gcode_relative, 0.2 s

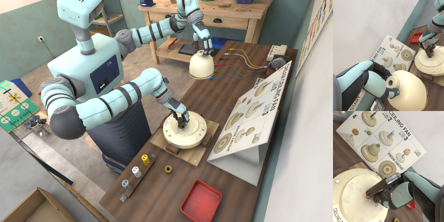R 564 -79 122, 0 0 -100, 99 -11 0, 18, tips 13 23 104, 20 54 105, 5 54 105. L 568 160 294, 0 0 -100, -88 48 0, 28, tips 14 -18 105, 18 -59 105, 4 -59 105. Base. Camera 769 -466 646, -39 57 -72, 89 45 -13

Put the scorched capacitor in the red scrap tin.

T1 G91 G1 X0.3 Y0.2 Z1.0 A0.0 B0.0 C0.0 S2.8
T1 M100 (thumb) 0.0 -0.2 0.1
T1 M100 (index) 0.1 -0.1 0.3
T2 G91 G1 X0.3 Y0.1 Z0.0 A0.0 B0.0 C0.0 S12.8
